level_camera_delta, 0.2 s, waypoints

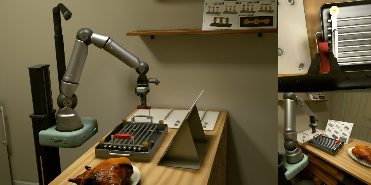R 5 537 1952, 1 100 0, -28 0 -96, 21. Base. Camera 690, -1 23 97, 100 4 0

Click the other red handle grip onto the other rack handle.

R493510478500501500479 B500500500
